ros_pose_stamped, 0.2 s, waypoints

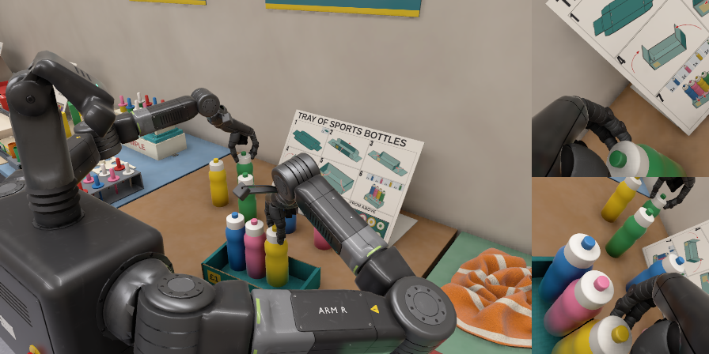R 427 -87 145, 0 0 -100, 64 77 0, 34, tips 15 21 124, 24 71 125, 6 68 125, -10 43 56, -22 42 51. L 693 240 144, 0 0 -100, -93 36 0, 34, tips 15 -21 124, 24 -70 125, 6 -70 125, -9 -40 61, -21 -40 55. Base. Camera -174 -550 699, 68 56 -48, 61 -79 -4
right_pose: {position: {x: 0.4273, y: -0.0870, z: 0.1453}, orientation: {x: -0.341, y: -0.940, z: 0.000, w: 0.002}}
right_gripper: {position: 0.0339}
right_thumb: {thumb_x: 0.0153, thumb_y: 0.0205, thumb_z: 0.1243}
right_index: {index_x: 0.0237, index_y: 0.0711, index_z: 0.1254}
right_middle: {middle_x: 0.0058, middle_y: 0.0677, middle_z: 0.1249}
right_ring: {ring_x: -0.0100, ring_y: 0.0427, ring_z: 0.0560}
right_little: {little_x: -0.0217, little_y: 0.0415, little_z: 0.0512}
left_pose: {position: {x: 0.6926, y: 0.2399, z: 0.1435}, orientation: {x: -0.568, y: 0.823, z: 0.001, w: 0.002}}
left_gripper: {position: 0.0341}
left_thumb: {thumb_x: 0.0153, thumb_y: -0.0210, thumb_z: 0.1243}
left_index: {index_x: 0.0244, index_y: -0.0701, index_z: 0.1252}
left_middle: {middle_x: 0.0064, middle_y: -0.0701, middle_z: 0.1250}
left_ring: {ring_x: -0.0094, ring_y: -0.0401, ring_z: 0.0608}
left_little: {little_x: -0.0211, little_y: -0.0397, little_z: 0.0553}
base: {forward: 0.0000, left: 0.0000, turn_left: 0.000}

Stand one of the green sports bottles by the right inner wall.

right_pose: {position: {x: 0.4275, y: -0.0869, z: 0.1446}, orientation: {x: -0.341, y: -0.940, z: 0.001, w: 0.002}}
right_gripper: {position: 0.0192}
right_thumb: {thumb_x: 0.0163, thumb_y: 0.0385, thumb_z: 0.1203}
right_index: {index_x: 0.0227, index_y: 0.0611, index_z: 0.1234}
right_middle: {middle_x: 0.0058, middle_y: 0.0607, middle_z: 0.1229}
right_ring: {ring_x: -0.0104, ring_y: 0.0422, ring_z: 0.0566}
right_little: {little_x: -0.0211, little_y: 0.0407, little_z: 0.0519}
left_pose: {position: {x: 0.6928, y: 0.2395, z: 0.1442}, orientation: {x: -0.567, y: 0.823, z: 0.002, w: 0.001}}
left_gripper: {position: 0.0193}
left_thumb: {thumb_x: 0.0173, thumb_y: -0.0470, thumb_z: 0.1173}
left_index: {index_x: 0.0224, index_y: -0.0551, index_z: 0.1222}
left_middle: {middle_x: 0.0054, middle_y: -0.0560, middle_z: 0.1210}
left_ring: {ring_x: -0.0104, ring_y: -0.0401, ring_z: 0.0585}
left_little: {little_x: -0.0211, little_y: -0.0407, little_z: 0.0533}
base: {forward: -0.0001, left: -0.0001, turn_left: 0.000}
